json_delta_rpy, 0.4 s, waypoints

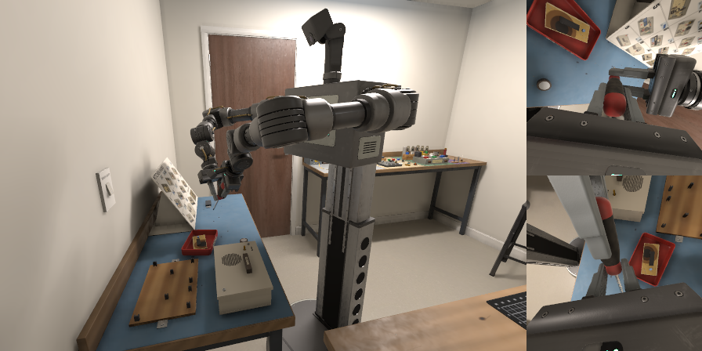R 423 -223 177, -4 56 -83, 100 7 0, 26. L 419 -187 216, 4 -66 -75, -15 -75 65, 29. Base. Camera 762 637 518, -52 -81 -27, -84 54 0

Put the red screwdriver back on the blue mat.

{"right": {"position": {"x": -0.2, "y": 0.2, "z": -0.7}, "rotation": {"roll": 0.8, "pitch": 0.2, "yaw": -0.2}, "grip": 0.00}, "left": {"position": {"x": -1.1, "y": 0.9, "z": 0.6}, "rotation": {"roll": -0.2, "pitch": -0.1, "yaw": -0.2}, "grip": 0.47}}
